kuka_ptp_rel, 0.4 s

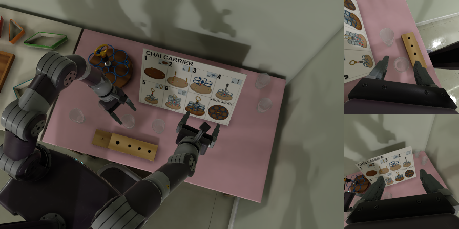R joints 10 -10 33 119 -56 -19 -139, 486 -200 427, 75 14 -64, 18 -98 0, 94. L joints 4 43 28 97 63 38 18, 399 88 164, -9 -55 -83, -99 15 1, 68. Torso joints 833. Base. Camera 229 -270 1510, 20 15 -97, 58 -82 0

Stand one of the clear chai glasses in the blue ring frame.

R: PTP_REL {A1 0.00, A2 -0.01, A3 0.10, A4 -0.05, A5 0.09, A6 -0.02, A7 -0.09}
L: PTP_REL {A1 -5.37, A2 0.60, A3 6.82, A4 -2.66, A5 26.39, A6 0.90, A7 -7.71}
L: GRIP(74.0)
